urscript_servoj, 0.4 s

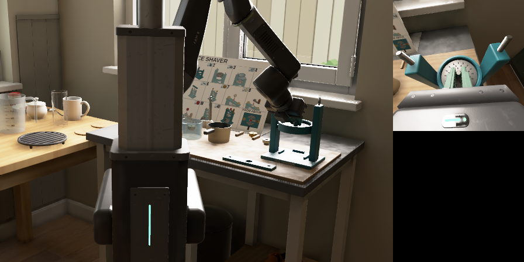R joints 75 29 105 96 24 64, 284 -453 145, 57 -55 -61, -69 -72 0, 13. Torso joints 433. Base. Camera -1136 -4 505, 96 -9 -27, -9 -100 3
servoj([1.3048, 0.5059, 1.8363, 1.6698, 0.4242, 1.1117])
rq_move(225)
set_torso([0.433])
set_base([0.000, 0.000, 0.0000])

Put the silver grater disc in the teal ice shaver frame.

servoj([1.3040, 0.5046, 1.8367, 1.6610, 0.4227, 1.1211])
rq_move(192)
